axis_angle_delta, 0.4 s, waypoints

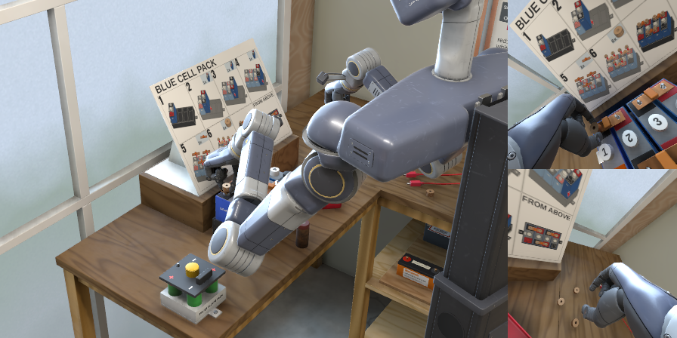R 624 -296 173, 0 0 -100, 96 -29 0, 16, tips 15 25 124, 16 69 125, 7 43 74, -10 40 66, -21 39 60. L 539 134 145, 0 0 -100, -96 -29 0, 7, tips 17 -31 123, 16 -61 125, 7 -45 70, -10 -42 62, -22 -41 56. Base. Camera -666 954 1085, 68 -51 -52, -60 -80 1

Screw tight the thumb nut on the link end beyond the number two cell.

right position: 0.0 0.0 0.0; thumb: 0.0 0.0 0.0; index: 0.0 0.0 0.0; middle: 0.0 0.0 0.0; ring: 0.0 0.0 0.0; little: 0.0 0.0 0.0
left position: 0.0 0.0 0.0; gripper: 0.0; thumb: -0.4 -1.4 -0.4; index: 0.2 1.4 -0.5; middle: 0.0 0.0 -0.1; ring: 0.0 0.0 0.0; little: 0.0 0.0 0.0
base: 0.0 0.0 0.0
